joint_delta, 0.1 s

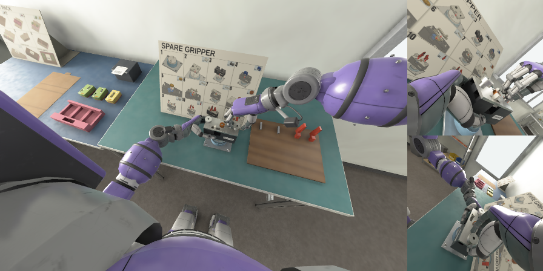R joints 99 42 -109 111 97 -37 -26, 377 -32 989, 1 0 -100, 6 100 0, 27, tips 15 26 124, 23 67 125, 6 68 125, -10 40 66. L joints 2 15 -6 96 96 -47 -5, 380 46 920, -3 -98 -19, -100 3 0, 50, tips 15 -14 124, 22 -79 126, 4 -79 125, -12 -79 122. Torso joints 525. Base. Head 15 61. Camera 84 17 1403, 47 13 -87, 26 -97 0

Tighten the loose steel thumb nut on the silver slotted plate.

R438468595413638351205499t500500500i500499500m500499500r500500499 L501500500501499500500485t500463490i499521496m500511497r500504500 T499 B500500500
